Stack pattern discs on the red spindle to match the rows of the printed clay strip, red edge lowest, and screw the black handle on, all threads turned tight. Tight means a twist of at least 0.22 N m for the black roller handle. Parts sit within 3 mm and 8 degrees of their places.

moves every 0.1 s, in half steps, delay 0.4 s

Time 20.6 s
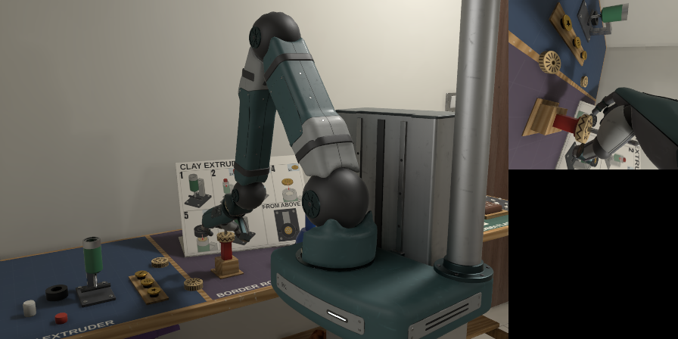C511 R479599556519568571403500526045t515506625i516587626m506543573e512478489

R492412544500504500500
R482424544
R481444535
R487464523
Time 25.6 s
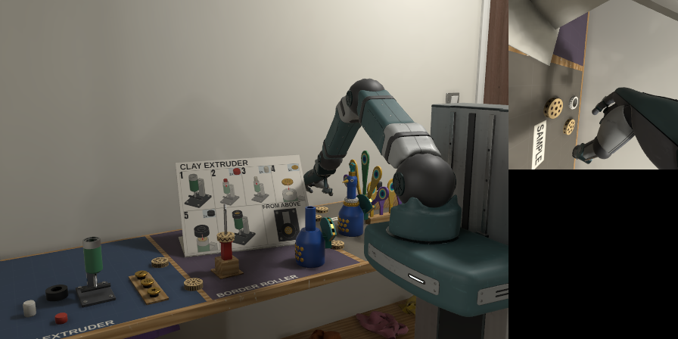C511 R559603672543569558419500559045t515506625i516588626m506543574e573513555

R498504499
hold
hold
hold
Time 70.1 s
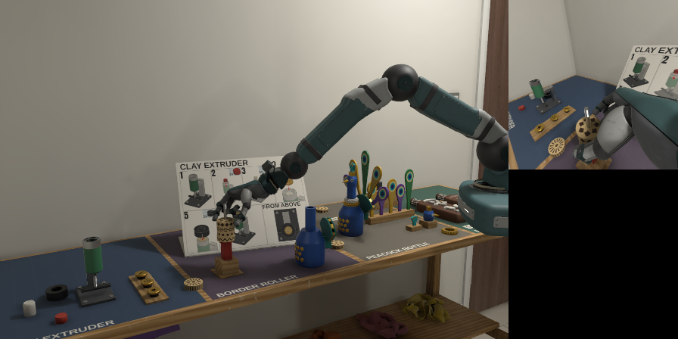C511 R481591558454571447425500566045t515506624i515588625m506543573e598502570

R576470568509504494500
R578470569510504493500
R579470568510504493500
R579470568509506494500
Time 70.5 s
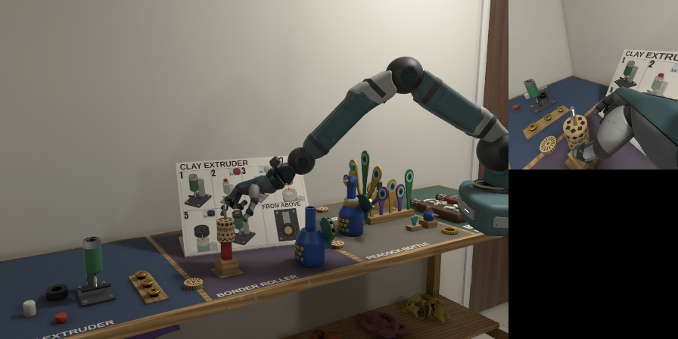C511 R488588565453573450426498567045t515506624i515588625m506543574e603496573

R581470569509506494500
R581470569509506492500
R581470569509506492500
R581472569509508492500
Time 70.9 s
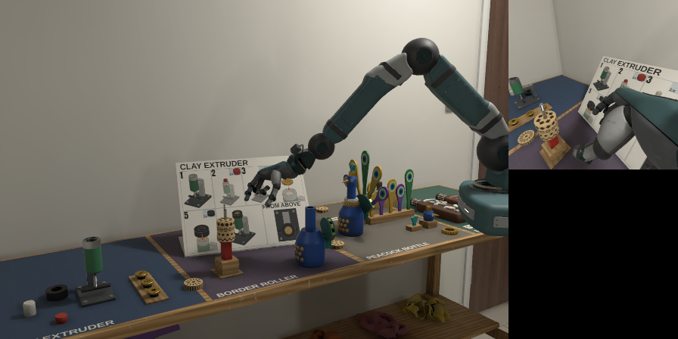C511 R504582580455578457428496570045t515506624i515588625m506543574e615484578

R581472569509508492500
R582474570507508490500
R581476572508510489500
R578482576508510489500
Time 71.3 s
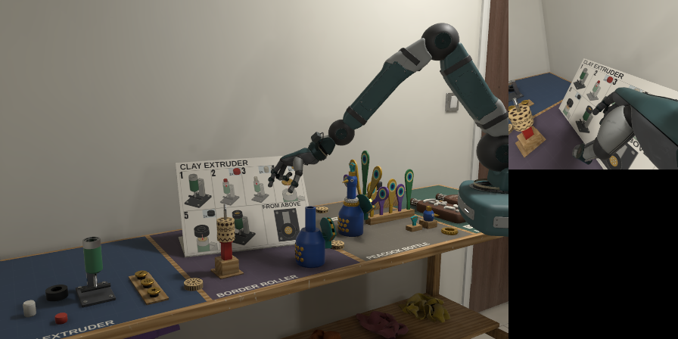C511 R522576595456583465432495573045t515506624i515588625m506543574e629475581

R573488583508512489500
R562496590507514490500
R551506599506514489500
R539518605507512488500
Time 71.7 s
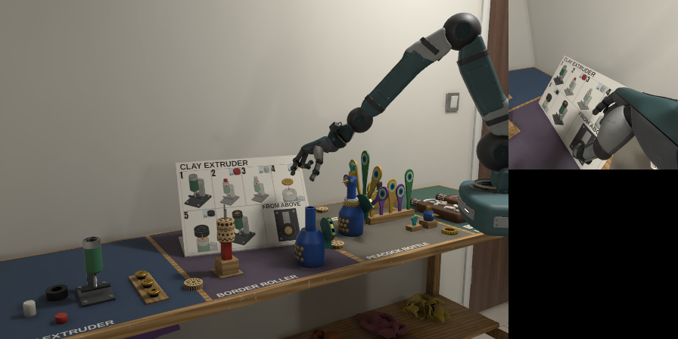C511 R540570609459587473437494577045t515506624i515588625m506543574e644469581

R526528608507512488500
R518534609506510489500
R513538608506510489500
R512540607504508491500
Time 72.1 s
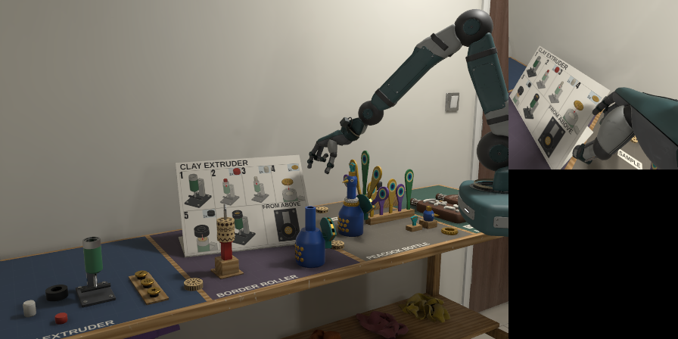C511 R553569627463591481444494583045t515506624i515588625m506543574e650467583

R510542606504508491500
R511544604504506491500
R513546602504506491500
R515550602504506491500
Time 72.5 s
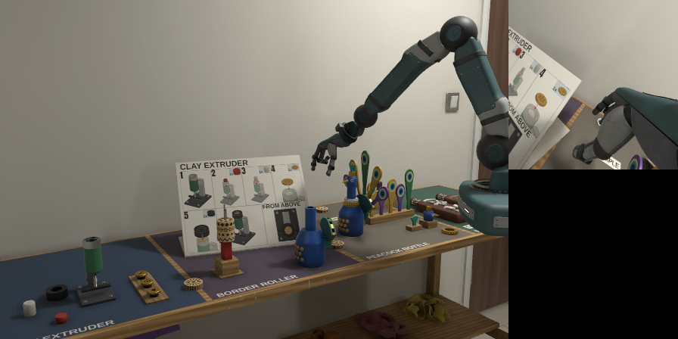C511 R557576649470595487450496586045t515506624i515588625m506543574e643471593

R519554597503506492500
R522558594503504492500
R522560590503502490500
R523566583502502491500
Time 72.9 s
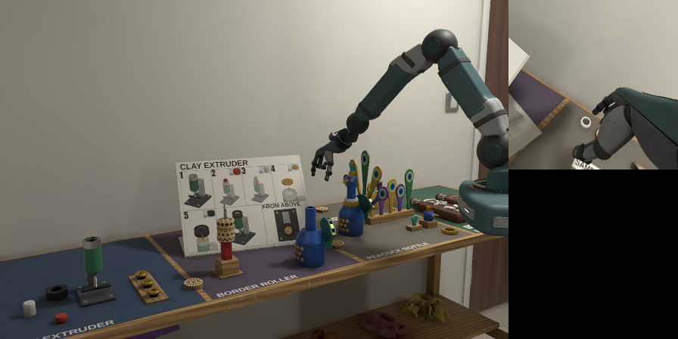C511 R559586671476597491454497589045t515506624i515588625m506543574e636479606

R521570571503500492500
R514560551503498492500
R507542528504496495500
R504526511
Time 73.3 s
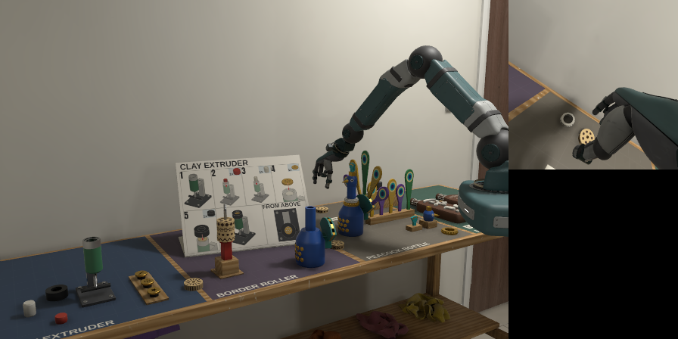C511 R563598691483598493456499590045t515506624i515588625m506543574e631490619

R505512504501498498500
R500504503
hold
hold
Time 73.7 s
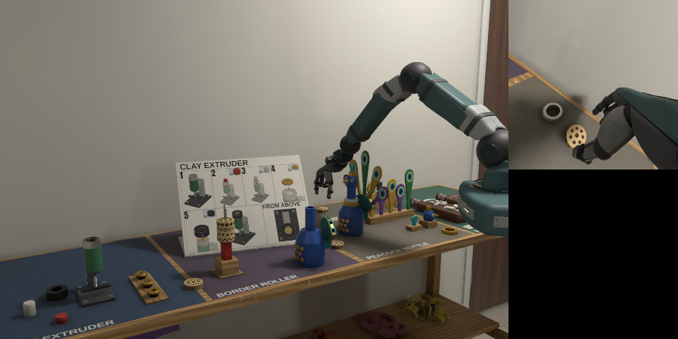C511 R566611702489599494455500589045t515506624i515588625m506543574e628500628

R501500498
hold
hold
hold
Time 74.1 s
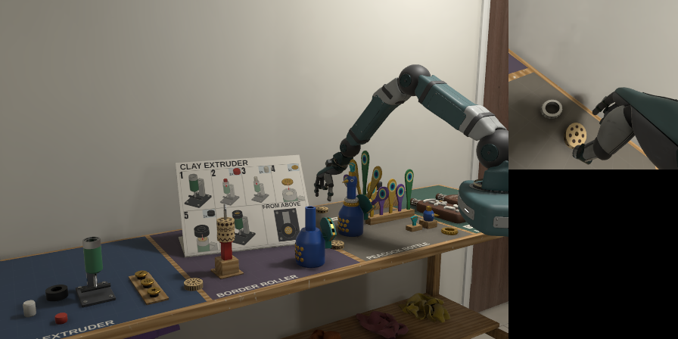C511 R567613703489599494454500589045t515506624i515588625m506543574e628502629

R500514500t500503500i500497500
R497530500t500507500i501493500m500500499
R496544499t500503500i500497500m500501500
R495550496i500501500m500500501
R497542498i500502500m500500501
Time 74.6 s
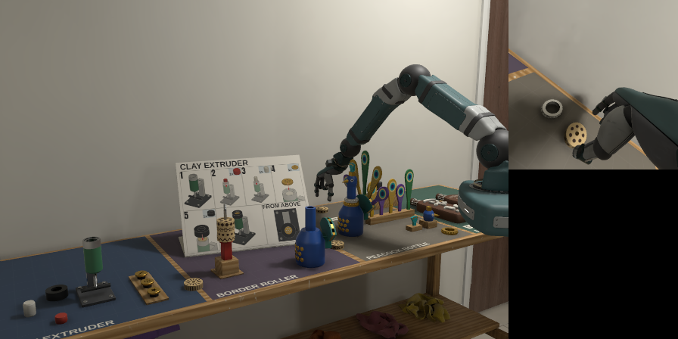C511 R567613703489599494454500589045t515506624i515588625m506543574e628502629

R498528499t500499500
R498512499
hold
R500500500
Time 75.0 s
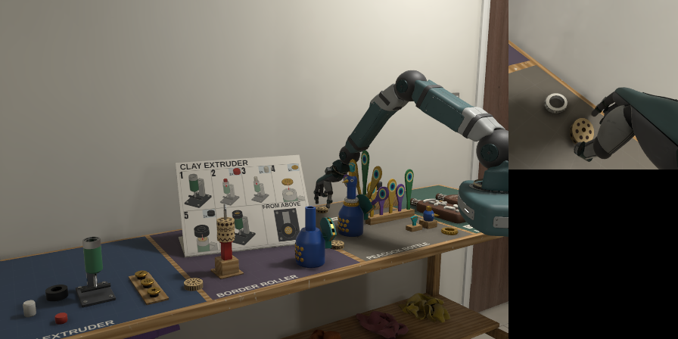C511 R566621702489599494454500589039t515510624i515584625m506544574e625507632

hold
Rt500506500i500494500
Rt500512500i500488500
Rt500512500i500488500
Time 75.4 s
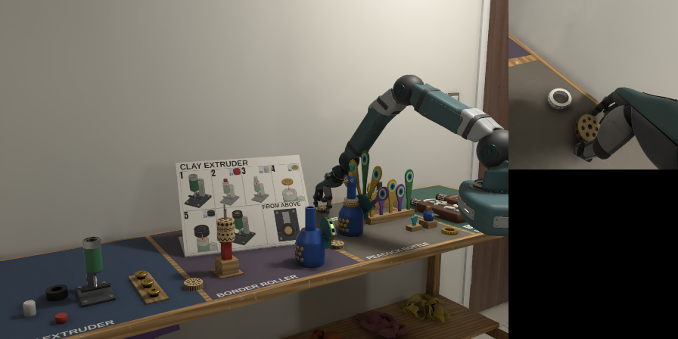C511 R566625702489599494454500589040t515509624i515585625m506544575e624509633

Rt500510500i500493500
Rt500499500i500497500
Rt501504499i501492499m500500498
Rt501509498i501487497m500500497
Rt501512498i501487497m500500497
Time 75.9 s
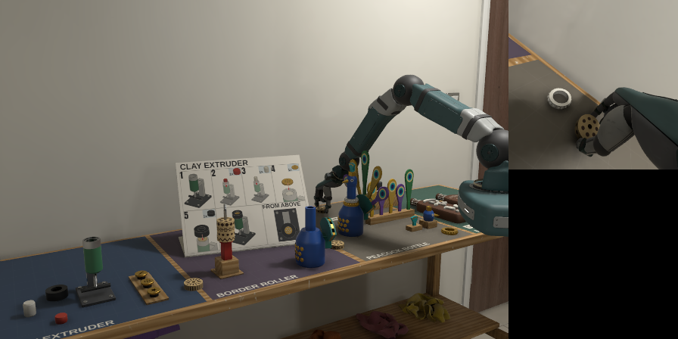C511 R566625702489599494454500589028t515517624i515576626m506544575e624509633

R500496500t501515498i501487498m500500497
R498482496500498500500m500500497
R496464492m500500497
R491440476500496500500m500500497
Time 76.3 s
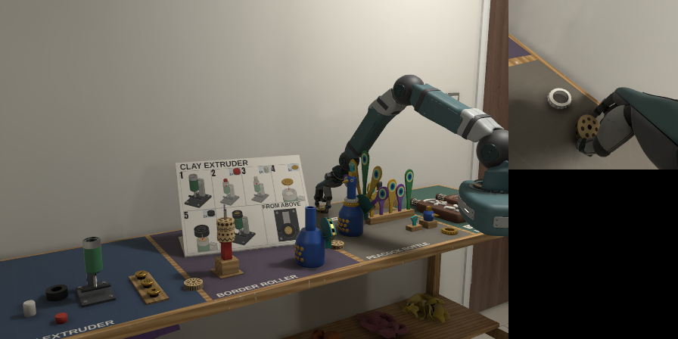C511 R566625702489599494454500589028t515516624i515574625m506544572e624509633

R487420458500494500500
R482414438500490500500i502486497m500500497
R480418427500488500500
R482426418498488499500m500500497
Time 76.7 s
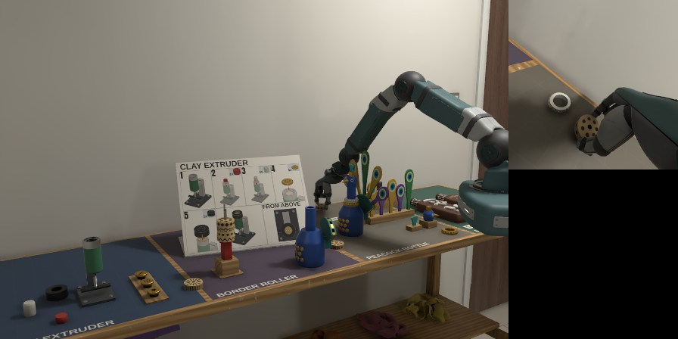C511 R565620701489599494453500588027t515518624i515575625m506544569e625507631

R485430411498488499500
R487436408500486500500
R490438404500486500500t500513498m500501499
R492442401498486499500
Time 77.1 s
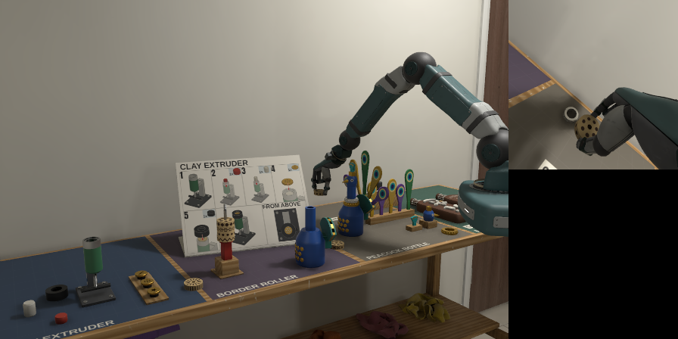C511 R562602687489599494447499585027t515517624i515574625m506544565e628493621

R493446400498484499500
R493448397498484499500
R490450397498482499500
R484452395498482499500
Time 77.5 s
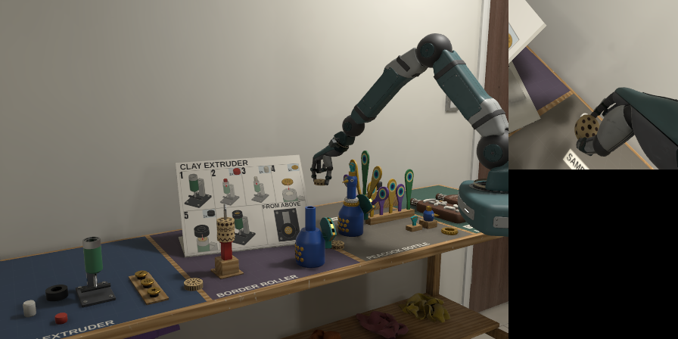C511 R560588668490599493439499579027t515517624i515574625m506544563e634480607

R477454395498480499500
R469458396498478499500
R457464397500476500500
R441474402500476500500
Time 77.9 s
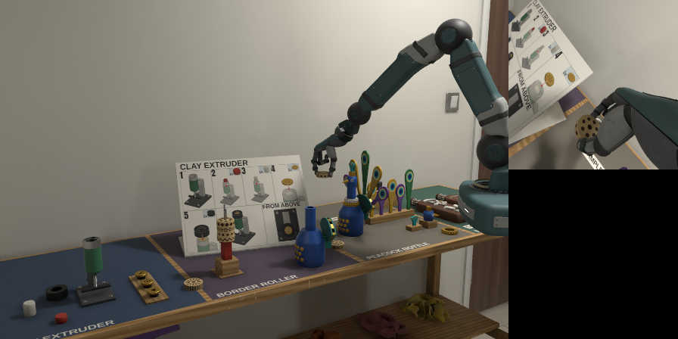C511 R559577646491599492429499571027t515517624i515574625m506545563e642472593

R427482407498476499500
R418488413497478500500t502514498
R413494416499480502500
R410498420499480502500
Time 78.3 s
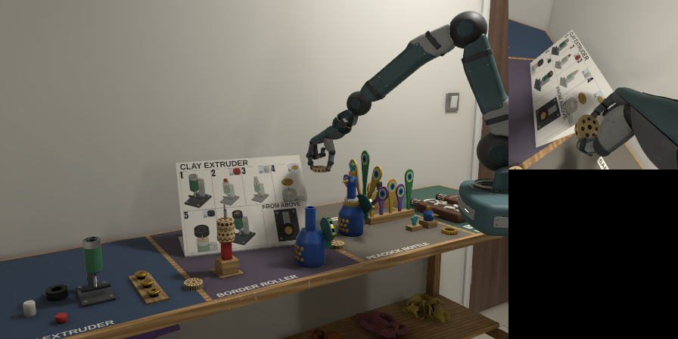C511 R552568625493599491418499558027t515517624i515574625m506545563e647468584

R409500421500480500500
R408502423500482500500
R409504421499484502500
R412504421499484502500
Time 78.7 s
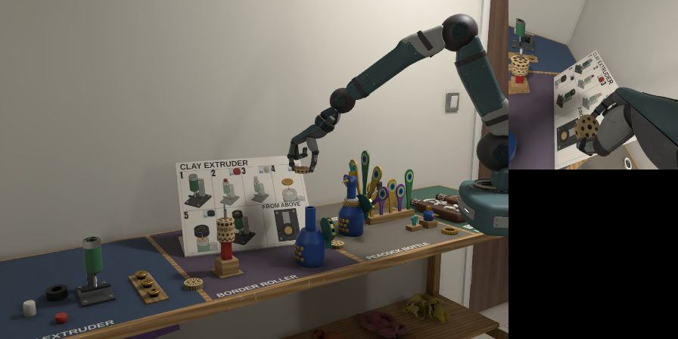C511 R535566608495599489410500544027t515517624i515574625m506545563e640470582

R414504422499484502500
R412504424499486502500
R414506422499486502500
R414508422500486503500
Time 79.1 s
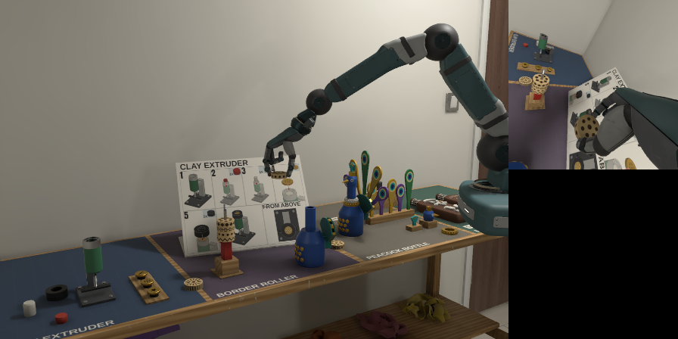C511 R516566592497599488405501532027t515517624i515574625m506545563e627476580

R418512423500486503500
R424520425499488502500
R435526433499490502500
R456526452499494502500
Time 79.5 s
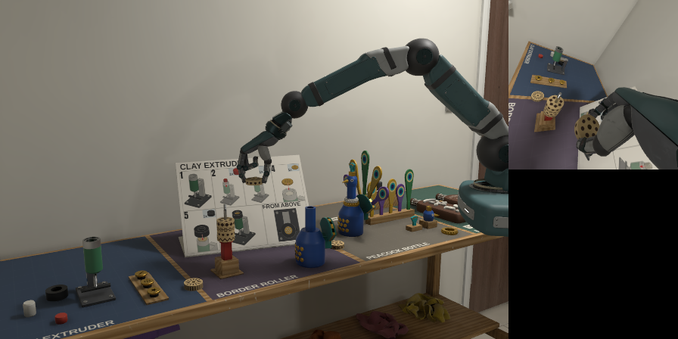C511 R498567576498599488402501521027t515517624i515574625m506545563e613486576

R477520470499496502500
R489512484
R495506494
hold
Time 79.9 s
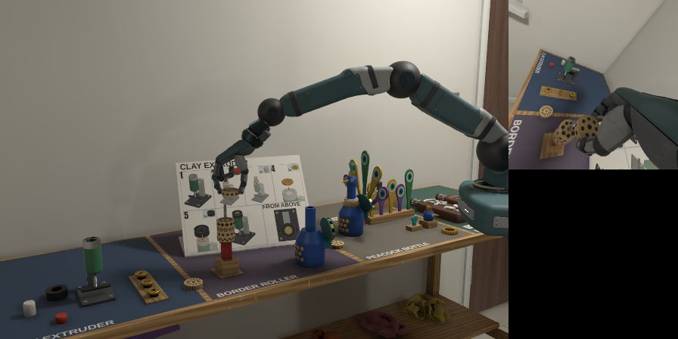C511 R482572561499599488401501513027t515517624i515574625m506545563e600500571

hold
hold
hold
hold
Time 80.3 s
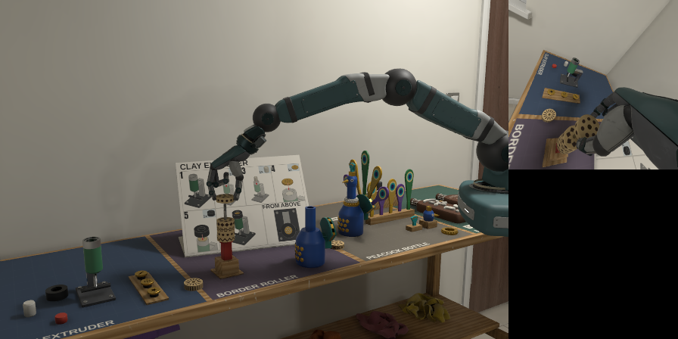C511 R480574558499599488401500512027t515517624i515574625m506545563e597505569

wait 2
R500504497
R498508496
R498508496
R500508500
R500508500
R500510500
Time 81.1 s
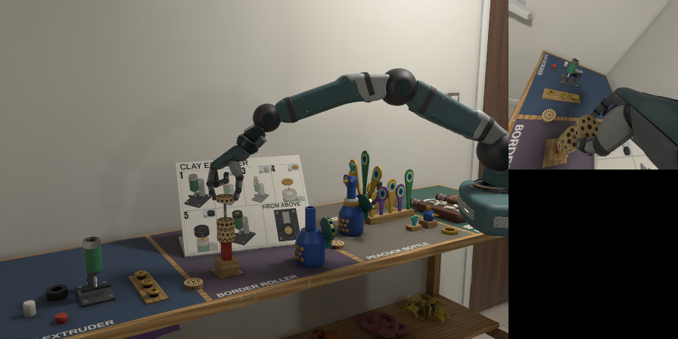C511 R480574558498599488401500512027t515517624i515574625m506545563e597505569

R500516500
R502524501
R502534501
R500540500
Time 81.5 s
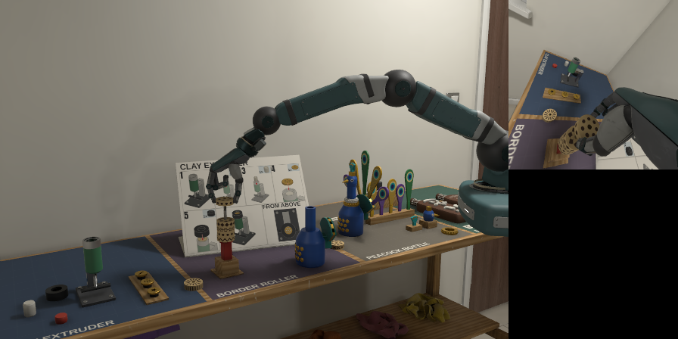C511 R480576558498599488401500512027t515517624i515574625m506545563e596506569

R500534500
R500524500
R500512500
hold
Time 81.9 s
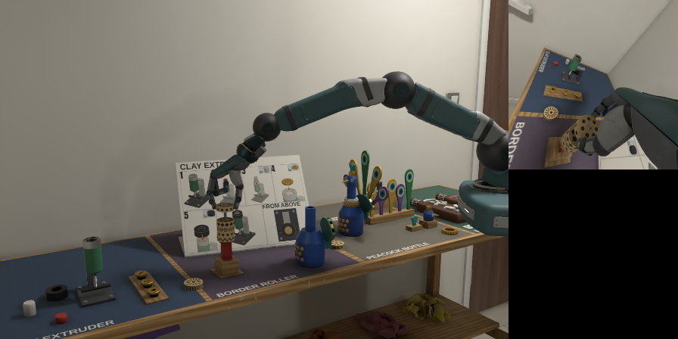C511 R480581558499599488401500512027t515517624i515574625m506545563e595507569

hold
Rt501510498i501490498
Rt500503500i500497500
Rt500499500i500501500
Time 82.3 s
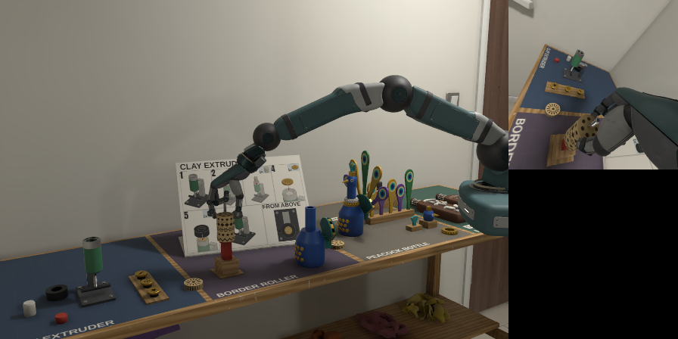C511 R480587558498599488401500512027t515517624i515574625m506545563e594510569

Rt500497500i500503500
Rt500495500i500505500
Rt500488500i500513500m500499505
Rt500492500i500510500m500500506
Rm500500506
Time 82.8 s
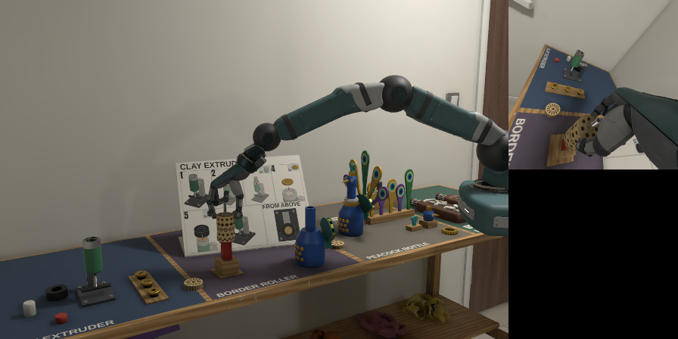C511 R480587558498599488401500512030t515516625i515576625m506545563e594509569

R500500500500498500500m500500506
R501494496504494501500m500499505
R501488488506490502500
R501486478511482506500
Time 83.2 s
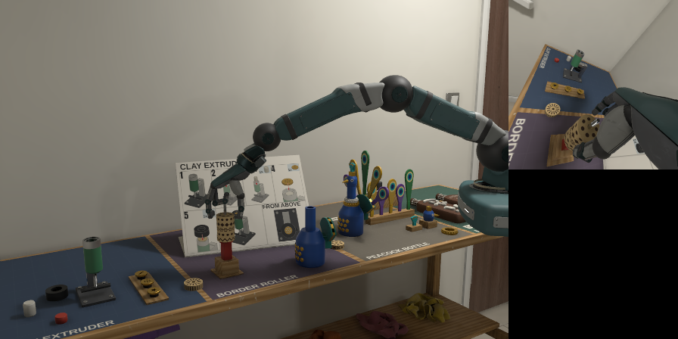C511 R480587558498599488401500512045t515506625i515587625m506544568e594509569

R500490470514476508500m500500501
R501498463517472508500
R502508461518470509500
R502518461520470510500
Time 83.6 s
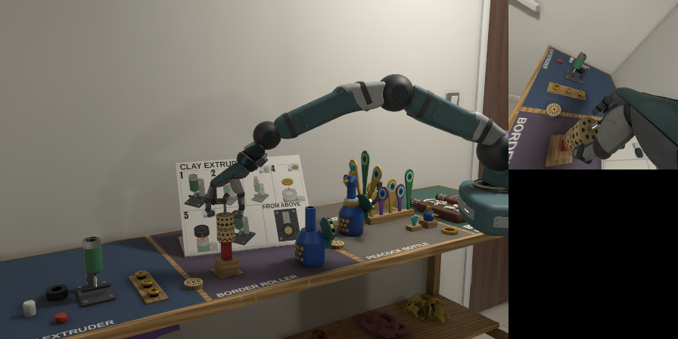C511 R480585556498600491400498506045t515506624i515587625m506543574e595509568

R502524461519472512500
R499528462519472512500
R499532462520472510500
R495532466522472511500
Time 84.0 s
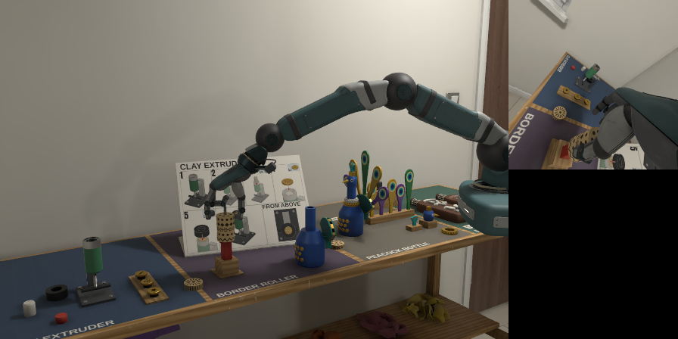C511 R480586549492600503402492484045t515506624i515588625m506543574e595508565

R493530470520472513500
R489532472520474513500
R488536473520474513500
R485538476522474514500
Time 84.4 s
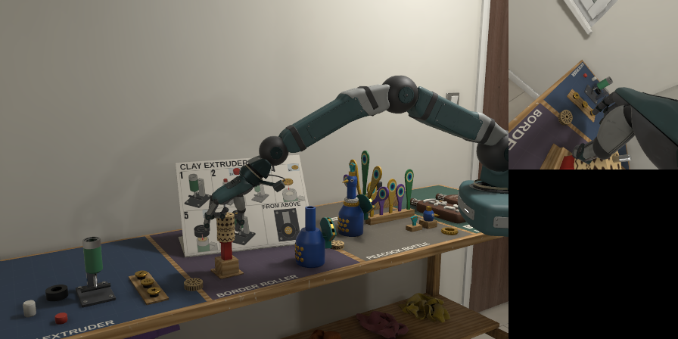C511 R479592541482597515408489462045t515506624i515588625m506543574e595510561

R484538478522474514500
R485538481522476514500
R483540482524476515500
R482540481524476515500
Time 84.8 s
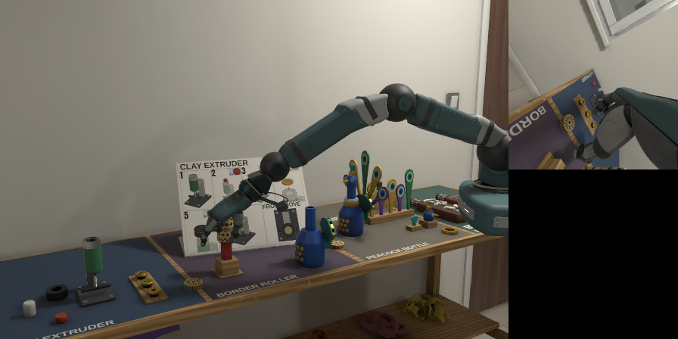C511 R476599536468591525419488442045t515506624i515588625m506543574e593515558

R482538481524478515500
R484536485522480514500
R486532492520482513500
R490524497516488509500
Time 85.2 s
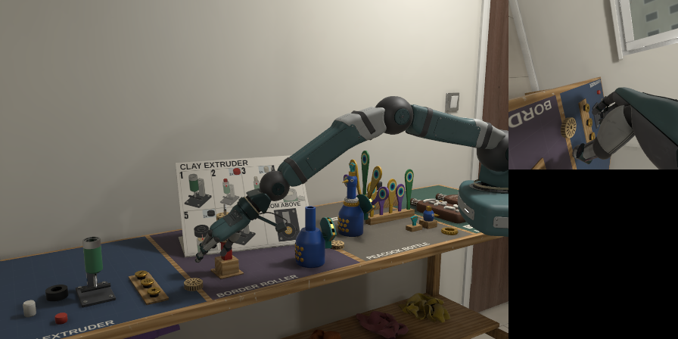C511 R472607532454582534432492427045t515506624i515588625m506543574e590523555

R493514500511492506500
R497506500505496504500
hold
hold
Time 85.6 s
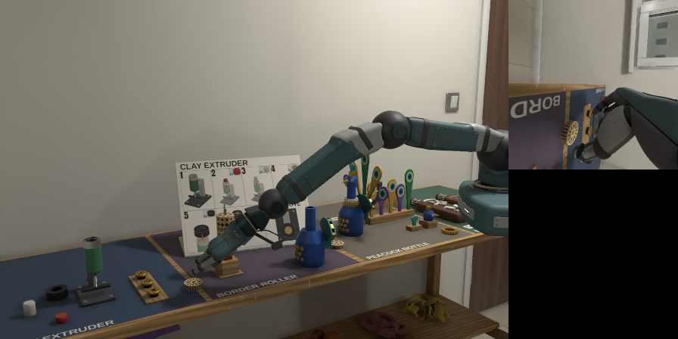C511 R468614530441571538444498417045t515506624i515588625m506543574e588532553

R499500502500500500500
hold
R500500500
hold
hold
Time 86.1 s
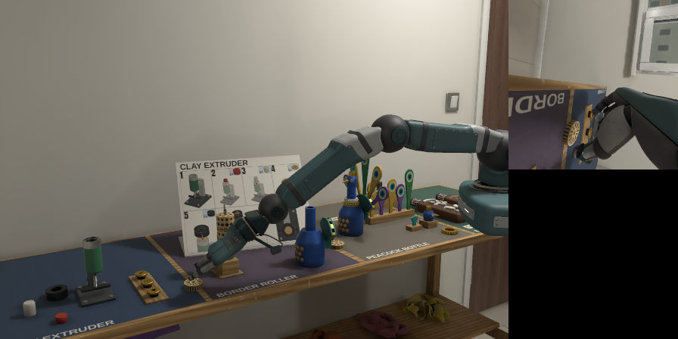C511 R467616530438568539446500416045t515506624i515588625m506543574e588534553

hold
R494512505t500502500i500498500
R484524511500502500500t500506500i500493500m500500498
R477536517t500502500i500498500m500501500
R474540518500502500500t500507500i500493500m500500499
R478534513500502500500t500499500i500502500m500500501
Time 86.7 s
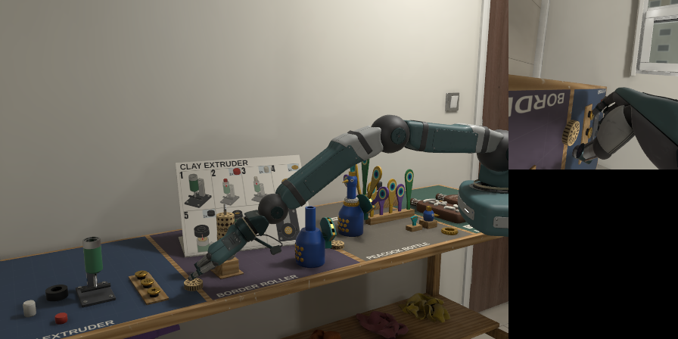C511 R467616530438568539446500416045t515506624i515588625m506543574e588534553

R486522509t500499500
R494510505
hold
hold
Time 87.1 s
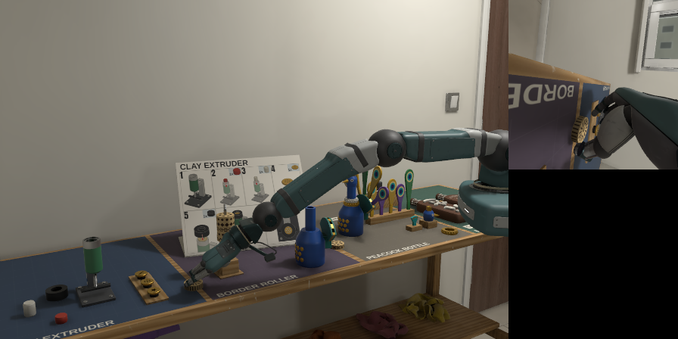C511 R463622533439568541445500417039t515510624i515583625m506544574e586546554

Rt500505500i500494500
Rt500511500i500488500
Rt500511500i500488500
Rt500510500i500493500
